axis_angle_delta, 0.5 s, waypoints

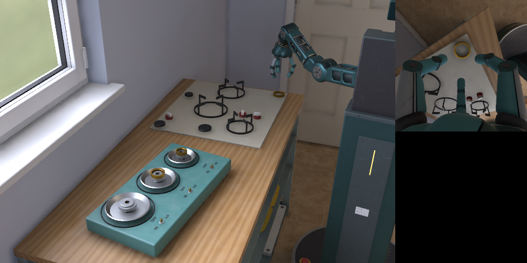R 445 532 125, 0 0 -100, -80 -60 0, 63, tips 0 -39 152, 34 20 152, -35 20 153. Base. Camera -1624 -85 1004, 77 40 -49, 46 -89 -1

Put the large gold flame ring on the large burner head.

position: -0.3 -0.2 -10.3; gripper: 7.1; thumb: 0.0 -0.4 0.0; index: 0.4 0.2 0.0; middle: -0.3 0.2 0.0
base: 0.0 0.0 0.0
